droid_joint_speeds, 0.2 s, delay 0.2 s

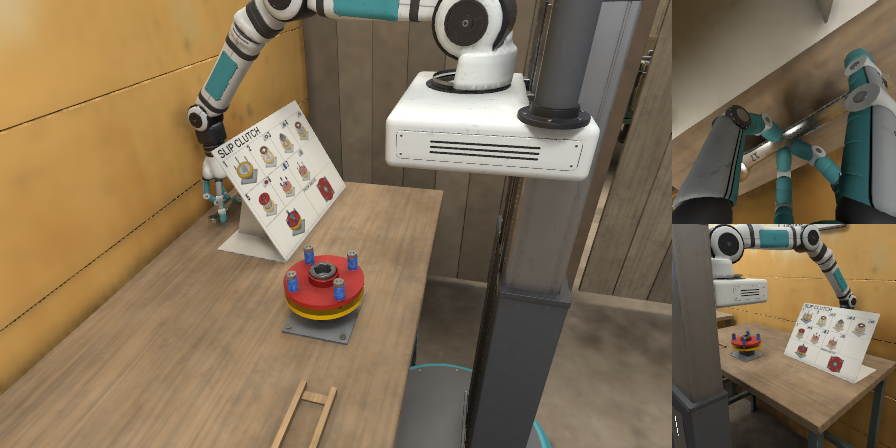R joints 10 76 62 -2 47 -10, 679 -118 30, -10 -1 -100, 99 2 -10, 15, tips 0 -16 133, 98 -32 140, 9 12 132, -9 12 133, -103 -33 137. Torso joints 893. Base. Camera 41 816 591, 28 -81 -51, -95 -30 -4

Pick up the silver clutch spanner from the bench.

[-0.31, -0.24, 0.27, 0.03, 0.03, 0.28, 1.00, 0.000, 0.000, 0.000, 0.000, 0.000, 0.000, 0.000, 0.000, 0.000, 0.000, 0.000, 0.000, 0.000, 0.000, 0.000, 0.000, 0.000, 0.000, 0.00]
